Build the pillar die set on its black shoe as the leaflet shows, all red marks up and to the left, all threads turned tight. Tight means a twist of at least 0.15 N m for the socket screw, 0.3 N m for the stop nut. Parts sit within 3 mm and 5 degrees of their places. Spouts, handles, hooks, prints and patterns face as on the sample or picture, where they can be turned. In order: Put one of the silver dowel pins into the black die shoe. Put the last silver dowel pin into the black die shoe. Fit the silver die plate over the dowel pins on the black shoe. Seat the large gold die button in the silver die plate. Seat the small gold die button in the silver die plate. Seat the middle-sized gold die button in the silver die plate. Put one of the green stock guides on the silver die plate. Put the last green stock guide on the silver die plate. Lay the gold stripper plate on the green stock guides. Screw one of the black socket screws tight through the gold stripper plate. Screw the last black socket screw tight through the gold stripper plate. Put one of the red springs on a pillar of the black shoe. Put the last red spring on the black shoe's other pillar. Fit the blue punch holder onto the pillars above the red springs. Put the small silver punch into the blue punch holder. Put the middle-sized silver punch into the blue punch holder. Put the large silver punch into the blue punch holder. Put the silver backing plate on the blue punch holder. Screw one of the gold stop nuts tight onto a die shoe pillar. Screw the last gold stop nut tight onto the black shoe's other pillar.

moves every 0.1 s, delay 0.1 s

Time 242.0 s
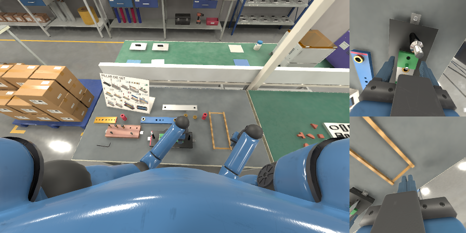C560 R594690307500600501582500443005e550652243 L508694322498600500498500400069e458650262 E500560

L489478505501490499500
L478483510503483498500
L464489516504476497500
L453492521504470496500
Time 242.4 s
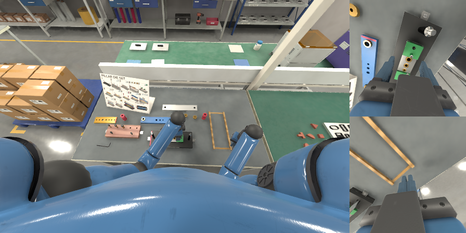C560 R594690307500600501582501443005e550652243 L498686327501600504522504403069e454650261 E500560

L447495524505466496500
L445497525505464497500
L444499525503464497500
L443501525502464498500
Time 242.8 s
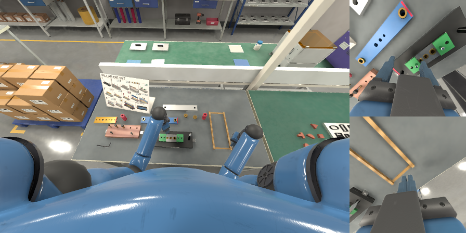C560 R594690307500600501582501443005e550652243 L478685336503599511564506424069e450651258 E500560

L443502524502464498500
L443502524501464498500
L443502524501464498500
L443503524501463498500
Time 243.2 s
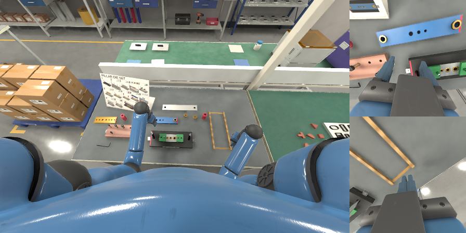C560 R594690307500600501582501443005e550652243 L449686348500599514597503475069e446650263 E500560

L443504523501463498500
L443503523501464498500
L442503522501464497500
L442504521501464497500
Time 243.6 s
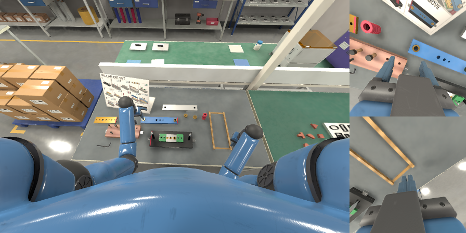C560 R594690307500600501582501443005e550652243 L427687356497599514597500524069e442649270 E500560

L442504519500464497500
L441504517500464497500
L441505515499465497500
L443506511498466497500
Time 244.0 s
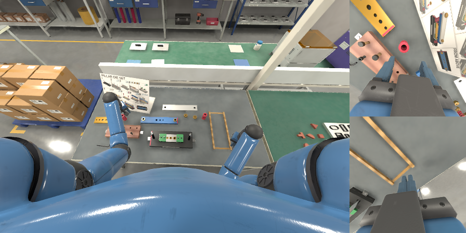C560 R594690307500600501582501443005e550652243 L398689364495599511565495576069e430642285 E500560

L446507504497467497500
L449509499497468497500
L455514496497471497500
L463519495497474497500
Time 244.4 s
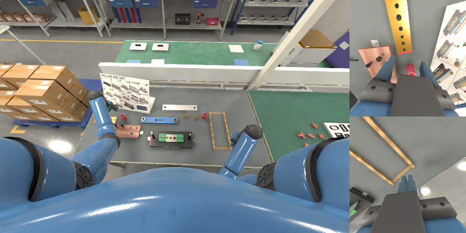C560 R594690307500600501582501443005e550652243 L377693365497600505526496596069e421636292 E500560

L477519496497480498500
L489515498498487499500
L497508499
L500502500500499500500
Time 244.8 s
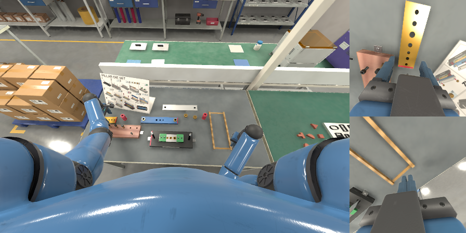C560 R594690307500600501582500443005e550652243 L368701363499600500500500600069e412629297 E500560

hold
hold
hold
hold
hold
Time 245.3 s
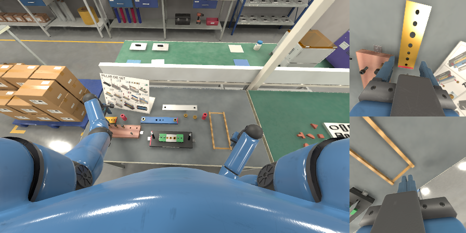C560 R594690307500600501582500443005e550652243 L368701363500600500500500600069e412629297 E500560

L501505500500500500497
L501511500
L500515500
L500517500
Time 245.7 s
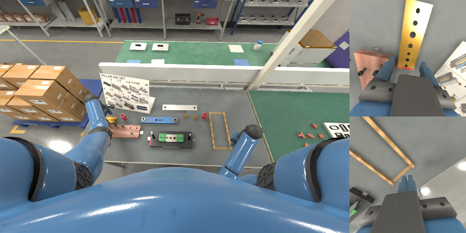C560 R594690307500600501582500443005e550652243 L369704363500600500500500600067e411628298 E500560

L500516500
L500513501
L500507500
hold
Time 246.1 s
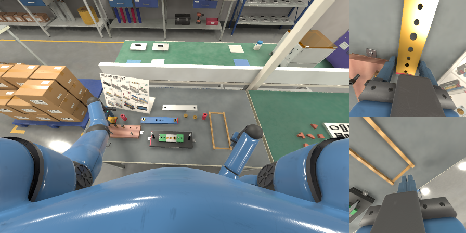C560 R594690307500600501582500443005e550652243 L369710363500600500500500600066e410626300 E500560

hold
L500499500500500500460
L500500500500500500460
L500500500500500500460
hold
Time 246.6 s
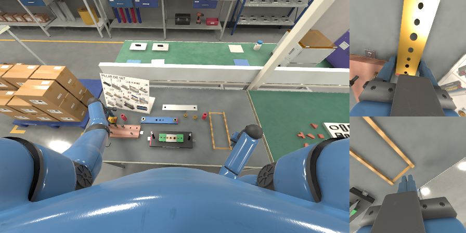C560 R594690307500600501582500443005e550652243 L369711363500600500500500600066e410626300 E500560

L500499500500500500460
L500499500500500500490
L500499500500500500490
L500499500500500500490
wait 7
L500498500
hold
hold
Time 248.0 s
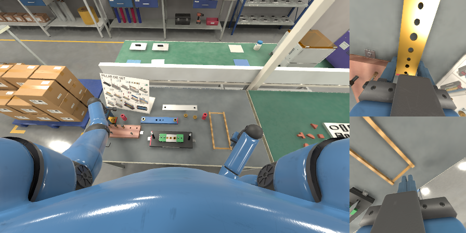C560 R594690307500600501582500443005e550652243 L369711363500600500500500600056e410626300 E500560

hold
L500492500
L500483500500501500500
L501474500502505502500
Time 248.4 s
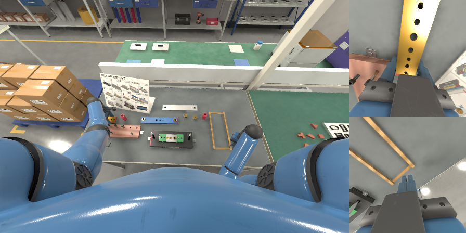C560 R594690307500600501582500443005e550652243 L369707364500600500501500600056e411627299 E500560

L502468500505510504500
L507467499507515505500
L513469499508519507500
L521471498509522509500
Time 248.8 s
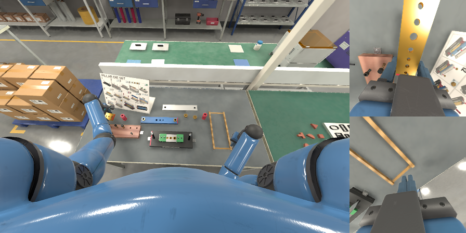C560 R594690307500600501582500443005e550652243 L371695363495599509519492598056e416634292 E500560

L528473496509524510500
L536476495509527511500
L543478494508529511500
L549481492507531511500
